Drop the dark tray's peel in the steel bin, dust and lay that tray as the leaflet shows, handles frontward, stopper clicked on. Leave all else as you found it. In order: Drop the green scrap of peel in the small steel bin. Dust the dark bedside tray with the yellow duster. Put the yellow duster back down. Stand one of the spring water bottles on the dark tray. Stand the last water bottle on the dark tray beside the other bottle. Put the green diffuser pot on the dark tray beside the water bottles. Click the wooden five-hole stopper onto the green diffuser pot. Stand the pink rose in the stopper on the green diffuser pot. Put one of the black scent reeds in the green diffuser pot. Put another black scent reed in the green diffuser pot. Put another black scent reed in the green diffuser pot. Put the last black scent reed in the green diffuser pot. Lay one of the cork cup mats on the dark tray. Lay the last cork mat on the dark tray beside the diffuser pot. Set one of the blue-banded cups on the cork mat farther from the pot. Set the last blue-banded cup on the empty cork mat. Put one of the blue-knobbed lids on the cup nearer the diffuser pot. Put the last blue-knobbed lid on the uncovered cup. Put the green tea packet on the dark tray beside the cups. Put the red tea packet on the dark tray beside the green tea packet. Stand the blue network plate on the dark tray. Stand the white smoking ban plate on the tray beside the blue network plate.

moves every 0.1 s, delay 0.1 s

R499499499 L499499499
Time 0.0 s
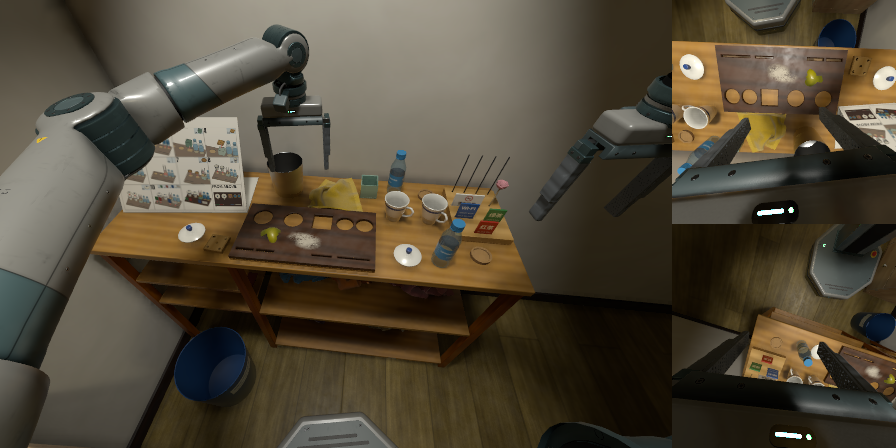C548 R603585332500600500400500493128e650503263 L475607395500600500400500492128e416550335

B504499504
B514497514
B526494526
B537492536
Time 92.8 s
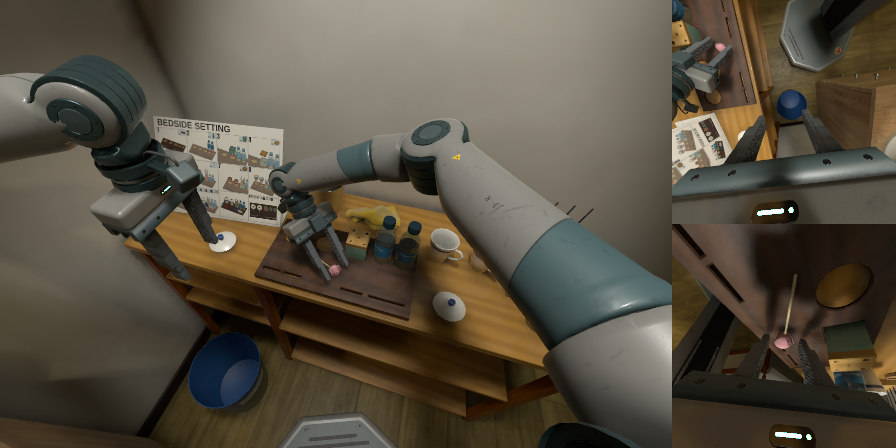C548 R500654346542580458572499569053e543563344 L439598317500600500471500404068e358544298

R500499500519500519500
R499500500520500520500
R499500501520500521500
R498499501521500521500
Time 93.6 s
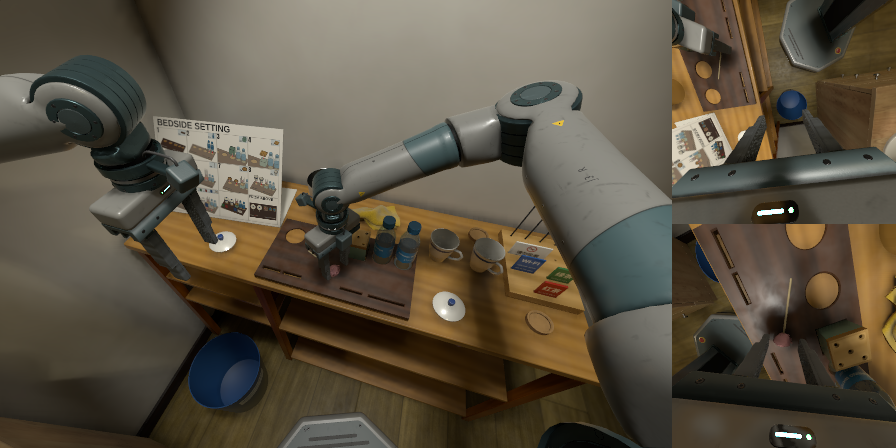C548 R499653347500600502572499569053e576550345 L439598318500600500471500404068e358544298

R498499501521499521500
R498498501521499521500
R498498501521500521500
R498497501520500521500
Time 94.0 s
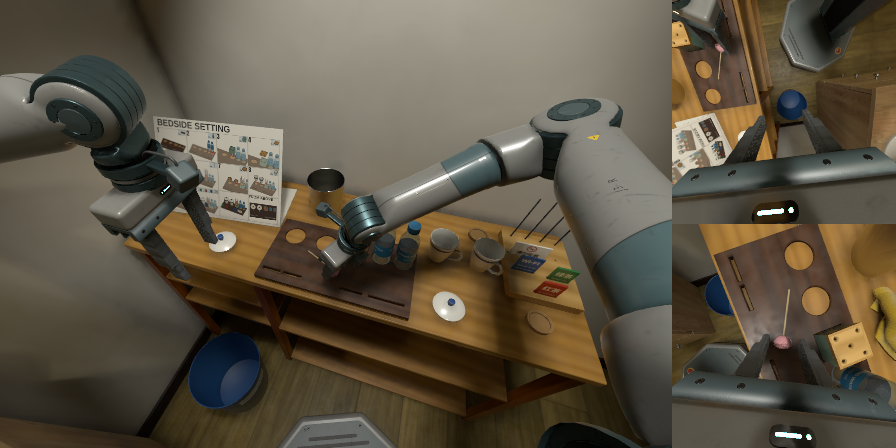C548 R498654348477594525572499569053e591556341 L439598318500600500471500404068e358544298

R498498501517500517500e535541481
R499499501513500512500
R499499501510500509500
R498500500508499507500
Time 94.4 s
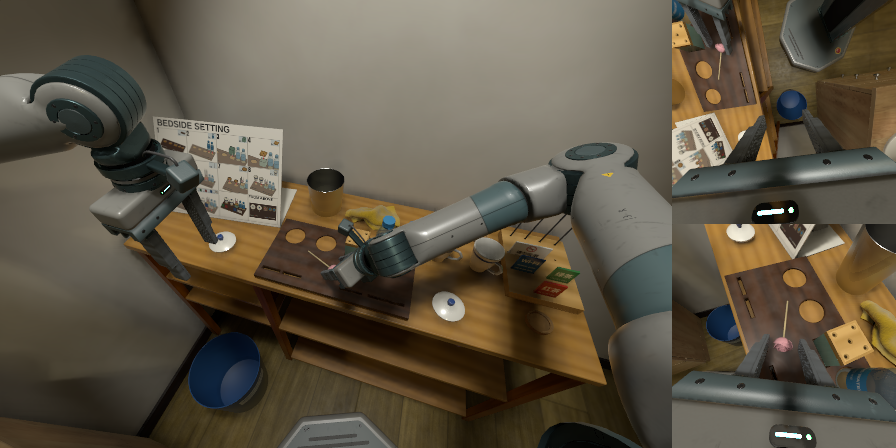C548 R497653348460582541572500569053e603570335 L439598318500600500471500404068e357544298

R496499498507499507500e521544478
R497499498506499507500e527566464
R493498496506499507500e524583453
R491497497505499507500e517586447
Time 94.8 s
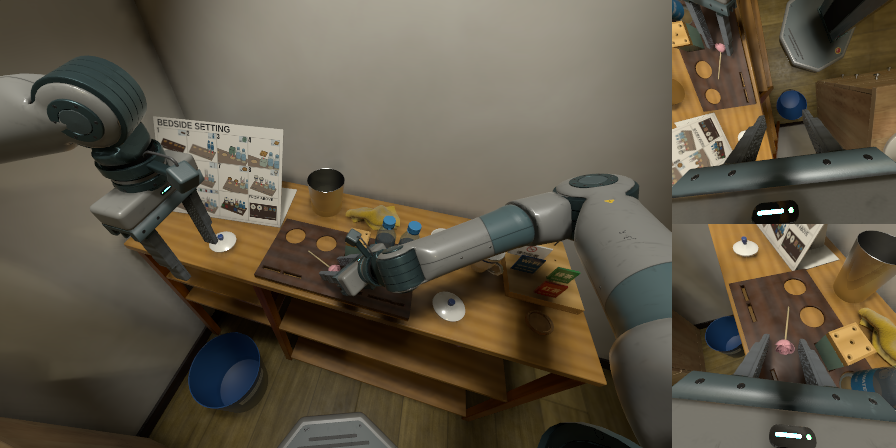C548 R496653348452574548571500570053e609583329 L439598318500600500471500404068e358544298

R494497499505499506500e510584442
R504501502505501504500e508580436
R508502503505501503500e502574433
R503499502505500503500e492570435
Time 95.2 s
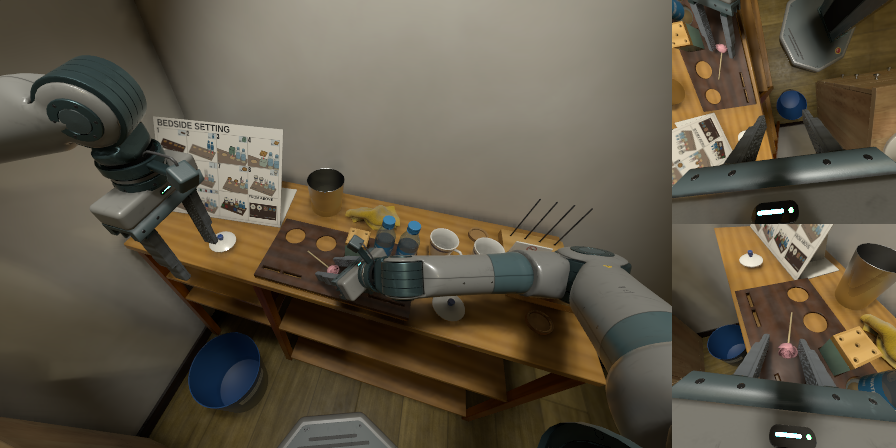C548 R494653348447568551570501571053e614610311 L439598318500600500471500404068e357544299

R498497500505500504500e482566435
R500499500505501504500e476562433
R507503501504502503500e475556429
R509505502505502504500e474548431
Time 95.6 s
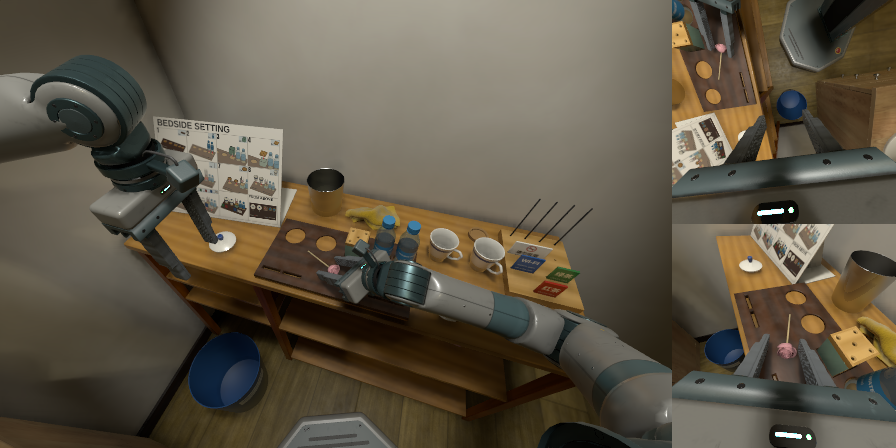C548 R494653348444563554570501571053e610633290 L439598318500600500471500404068e357544299

R508506502505502504500e475539437
R505506501e482526456
R503506500503501502500
hold
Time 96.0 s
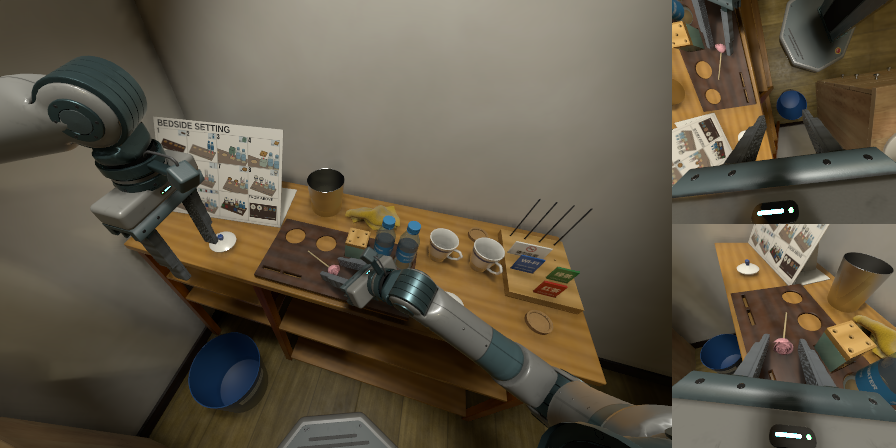C548 R497655349443559557571500570053e603646269 L439598318500600500471500404068e357544299

hold
R500500499
hold
hold
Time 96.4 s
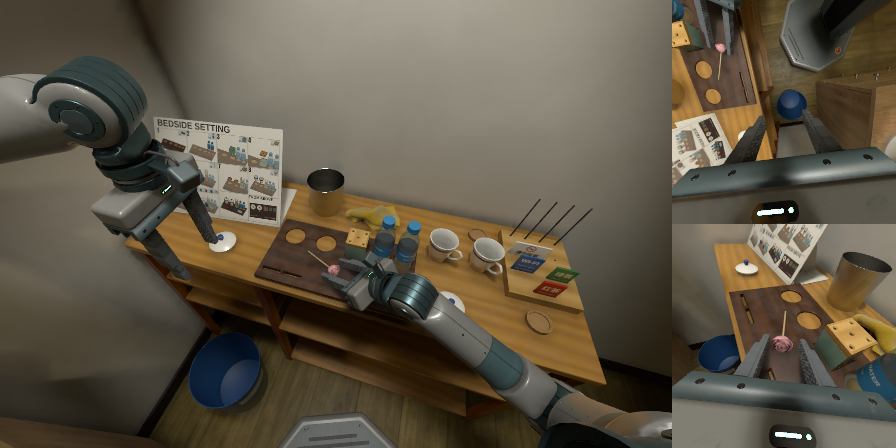C548 R497656349443557559571500570053e602648266 L439598318500600500471500404068e357544299

hold
hold
R499499499
hold
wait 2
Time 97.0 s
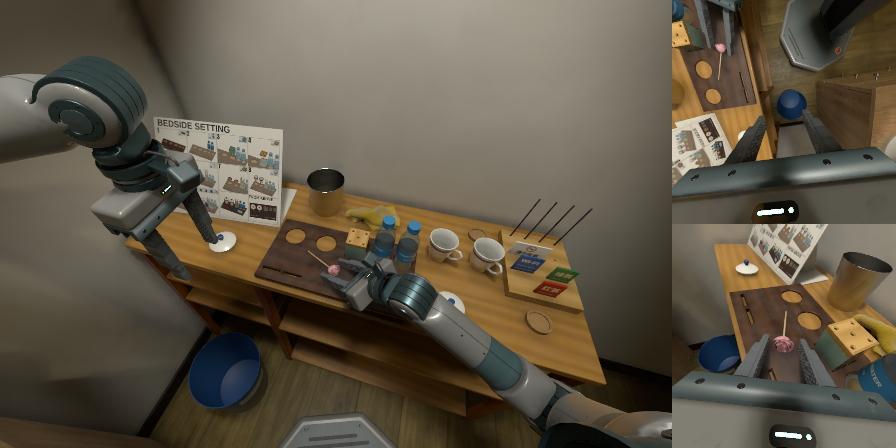C548 R497656349443557559571500570053e602648266 L439598318500600500471500404068e358544299

R500499499500500500471
hold
hold
hold
R501498499
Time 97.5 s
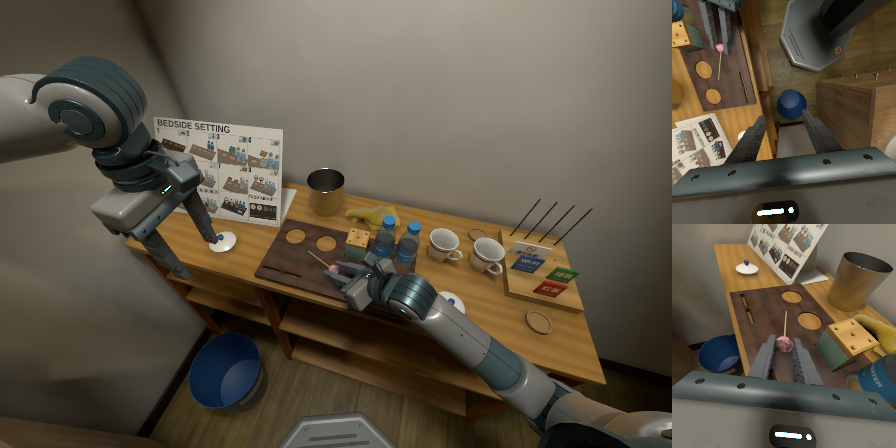C548 R496656349443557559571500570030e601648266 L439598318500600500471500404068e357544299

R501489500
R502478502498500498497
R504467505492499492500
R507460507485498485500
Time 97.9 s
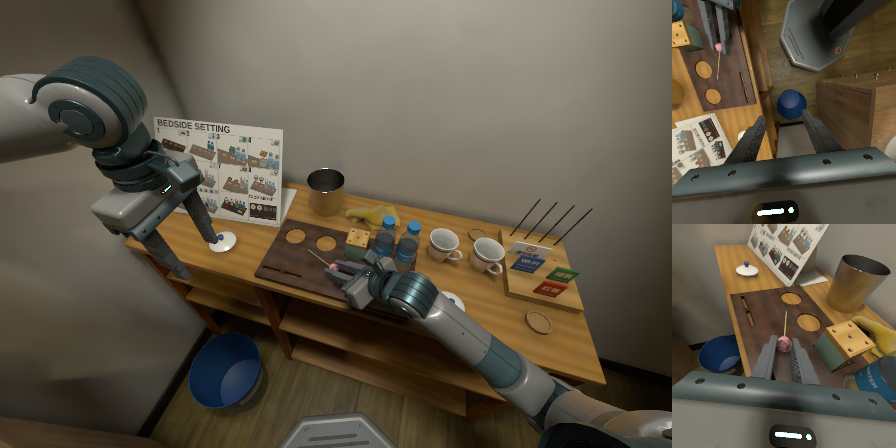C548 R497653349443558558571500570026e601648268 L439598318500600500471500404068e357544299

R510455509479497479500
R513452510476497476500
R514452509476497475500
R514455508478497476500e463438587
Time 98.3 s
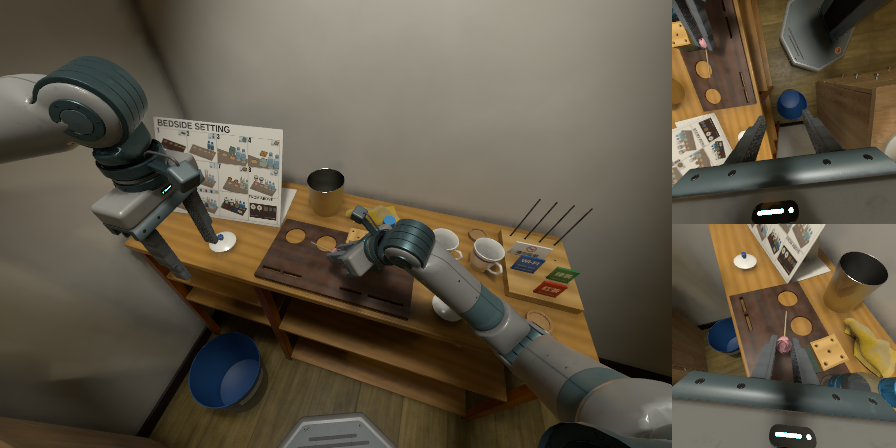C548 R499640352455578544570501571025e592638296 L439598318500600500471500404068e358544299

R513459507481497478500e481427577
R513461507482497480500e497413570
R515461509482497480500e505402563
R516460510481498479500e503396555
